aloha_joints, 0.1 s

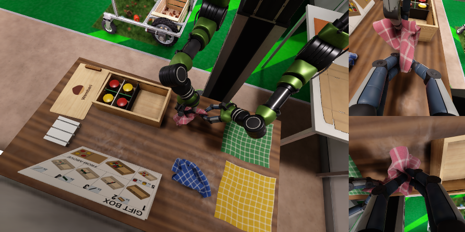R joints 8 -3 95 40 -97 86, 443 -201 162, 0 0 -100, 0 -100 0, 0, tips 0 -7 146, 12 5 147, -12 5 148. L joints -21 9 62 58 -97 -1, 409 -111 138, 8 -80 -60, -99 -10 0, 0, tips 0 5 146, 12 -6 147, -12 -5 147. Torso joints 843. Base. Camera 777 -179 813, -41 -8 -91, -34 94 7
[-0.367, 0.155, 1.080, 1.010, -1.699, -0.011, 0.00, 0.000, 0.005, 0.146, 0.012, -0.006, 0.147, -0.012, -0.005, 0.147, 0.137, -0.044, 1.661, 0.695, -1.695, 1.493, 0.00, 0.000, -0.007, 0.146, 0.012, 0.005, 0.147, -0.012, 0.005, 0.148, 0.843, 0.000, 0.000, 0.000]

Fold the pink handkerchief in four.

[-0.357, 0.276, 0.904, 0.974, -1.697, -0.065, 0.00, 0.000, -0.008, 0.140, 0.012, 0.005, 0.142, -0.012, 0.005, 0.143, 0.137, 0.034, 1.548, 0.692, -1.665, 1.469, 0.00, 0.000, 0.011, 0.138, 0.012, -0.008, 0.141, -0.012, -0.009, 0.141, 0.843, 0.000, 0.000, 0.000]
